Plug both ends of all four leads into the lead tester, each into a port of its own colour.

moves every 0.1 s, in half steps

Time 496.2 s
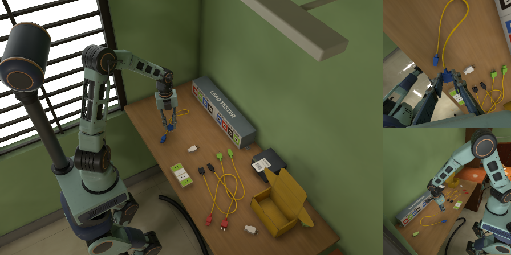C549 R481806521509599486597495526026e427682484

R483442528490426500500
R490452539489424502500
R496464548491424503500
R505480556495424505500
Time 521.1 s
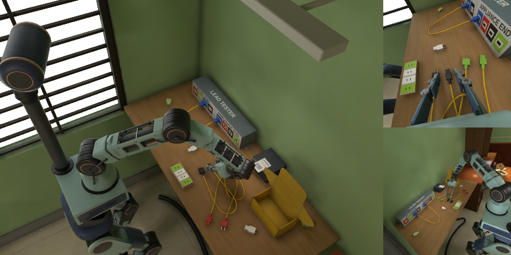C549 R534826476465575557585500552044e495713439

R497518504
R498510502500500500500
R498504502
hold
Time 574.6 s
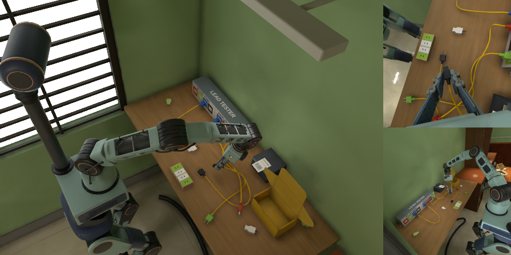C549 R540812470468593515553505585021e492709427

R518490554508568487500
R518494552510568489500
R516494551512566490500e471464489
R514494553512566490500e469462493
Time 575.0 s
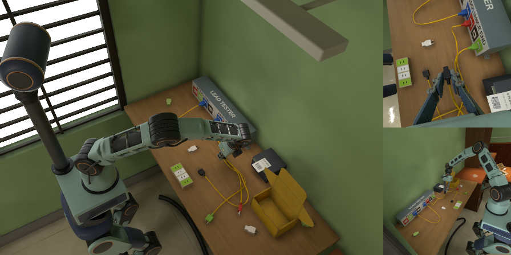C549 R544811482488593533588494548021e486701425

R511496555511568492500
R511498555513568492500
R511500557515566494500
R509500558517566495500
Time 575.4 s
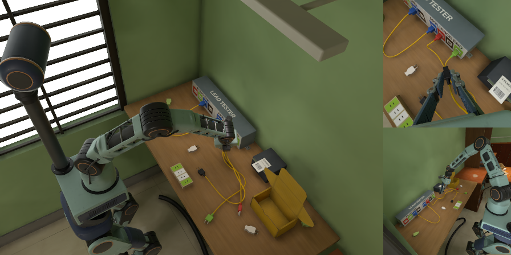C549 R547811494513589543599487497021e480694428

R506504560517566495500
R505508559519566495500
R500510561519564495500
R492516562521564497500
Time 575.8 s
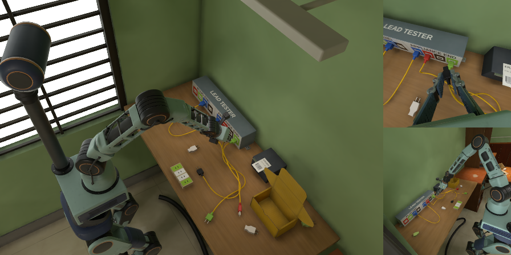C549 R547813507538582543585488448021e476690437

R486524561521562497500
R479534553521558497500e513520555
R478540545518550499500e525530547
R487540532514534498500e531536533
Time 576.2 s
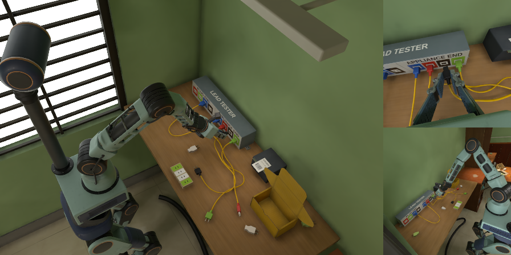C549 R543820518555576536557497418021e479694449

R498538522510522500500
R504526513
R507514509502502500500
R505506505
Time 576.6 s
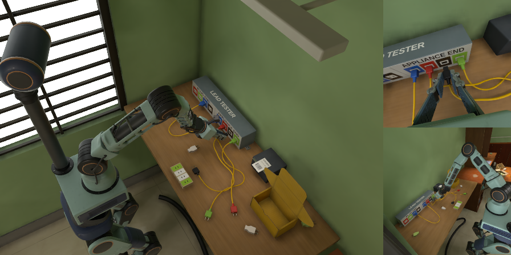C549 R544825521557574534551500414021e484700453

hold
hold
R500500500
hold
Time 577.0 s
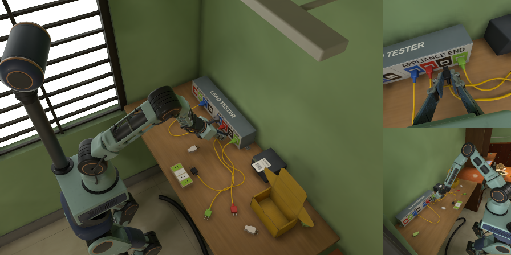C549 R544826521557574535551500414021e484700453

hold
hold
hold
hold
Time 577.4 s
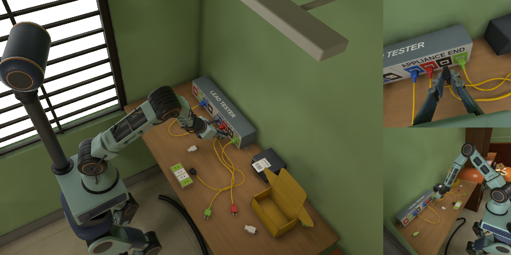C549 R544826521557574535551500414021e484700453

hold
hold
hold
hold
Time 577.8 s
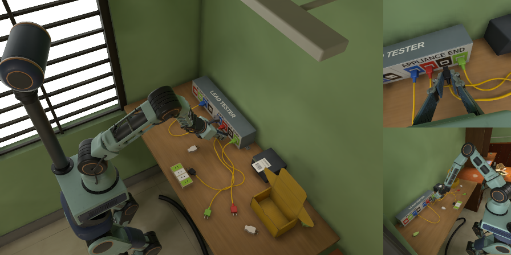C549 R544826521557574535551500414021e484700453

R511500506498500500500
R520500511496500497500
R518500511
R511500508
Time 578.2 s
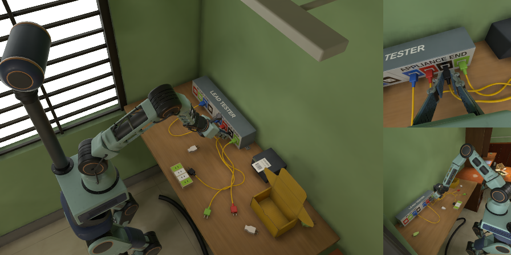C549 R547826523558574533551498414021e484701455

R509500506
R509500506
R509498506
R513498506500502498500
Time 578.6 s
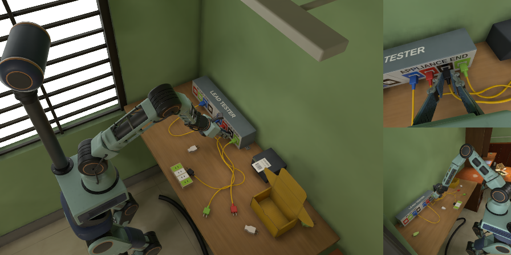C549 R548826524558575533551499414021e484701456

hold
hold
hold
hold
R513498506503500496500
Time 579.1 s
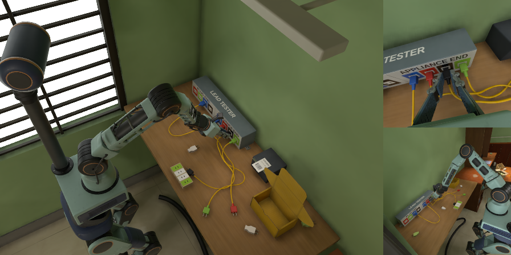C549 R549826524558575533551498414021e484701457

R519498507
R521496509
R521496509501500494500
R525496510
